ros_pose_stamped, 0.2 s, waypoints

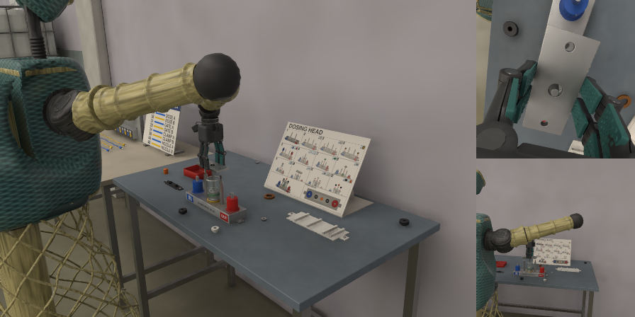R 507 -307 186, -1 0 -100, 100 -6 -1, 56. Base. Camera -377 -1515 668, 61 73 -30, 76 -65 -4
pose: {position: {x: 0.5074, y: -0.3072, z: 0.1863}, orientation: {x: -0.729, y: -0.684, z: 0.001, w: 0.003}}
gripper: {position: 0.0557}
base: {forward: 0.0000, left: 0.0000, turn_left: 0.000}

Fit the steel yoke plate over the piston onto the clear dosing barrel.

pose: {position: {x: 0.5067, y: -0.3068, z: 0.1846}, orientation: {x: -0.729, y: -0.684, z: 0.001, w: 0.003}}
gripper: {position: 0.0498}
